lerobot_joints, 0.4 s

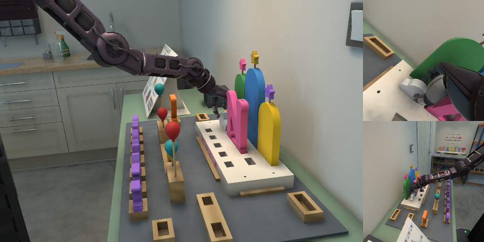R joints 31 12 -4 45 -8 -38 32, 605 -299 100, 8 -4 -100, 90 -43 9, 21, tips 13 16 104, 13 63 106, 5 36 61, -8 34 52, -18 32 48. Torso joints 928. Base. Camera -62 -1059 463, 51 79 -36, 83 -56 -6
{"j1.pos": 31.3, "j2.pos": 12.4, "j3.pos": -3.9, "j4.pos": 45.3, "j5.pos": -8.5, "j6.pos": -38.0, "j7.pos": 31.7, "grip.pos": 26, "thumb_x.pos": 13.0, "thumb_y.pos": 16.2, "thumb_z.pos": 104.5, "index_x.pos": 13.1, "index_y.pos": 63.0, "index_z.pos": 105.8, "middle_x.pos": 4.9, "middle_y.pos": 36.1, "middle_z.pos": 61.3, "ring_x.pos": -8.2, "ring_y.pos": 33.6, "ring_z.pos": 52.5, "little_x.pos": -17.9, "little_y.pos": 32.4, "little_z.pos": 48.0, "t1.pos": 928.3, "forward.pos": 0.0, "left.pos": 0.0, "turn_left.pos": 0.0}

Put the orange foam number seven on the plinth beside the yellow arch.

{"j1.pos": 21.7, "j2.pos": 12.4, "j3.pos": -2.7, "j4.pos": 76.6, "j5.pos": -5.9, "j6.pos": -59.0, "j7.pos": 29.9, "grip.pos": 28, "thumb_x.pos": 13.1, "thumb_y.pos": 14.9, "thumb_z.pos": 104.4, "index_x.pos": 13.0, "index_y.pos": 63.8, "index_z.pos": 105.8, "middle_x.pos": 4.9, "middle_y.pos": 36.1, "middle_z.pos": 62.3, "ring_x.pos": -8.2, "ring_y.pos": 33.6, "ring_z.pos": 55.3, "little_x.pos": -18.2, "little_y.pos": 32.3, "little_z.pos": 49.5, "t1.pos": 928.3, "forward.pos": 0.0, "left.pos": 0.0, "turn_left.pos": 0.0}
